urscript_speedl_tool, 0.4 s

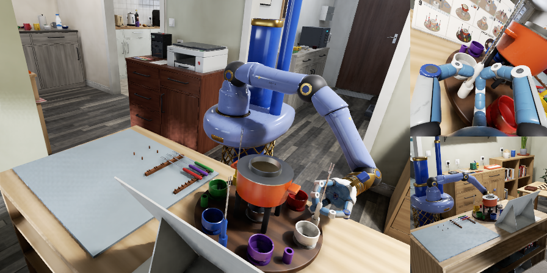R 313 450 531, -83 7 -55, -55 4 84, 7, tips 0 -17 132, 8 6 131, -4 6 132. Base. Camera 531, 2 44 90, 100 -6 0

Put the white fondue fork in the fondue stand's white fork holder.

speedl(in_tool([0.003, 0.000, -0.001, 0.00, 0.00, 0.00]), a=5)
rq_move(223)
set_thumb([0.000, -0.018, 0.001])
set_index([0.016, 0.010, 0.001])
set_middle([-0.018, 0.011, 0.001])
set_base([0.000, 0.000, 0.000])
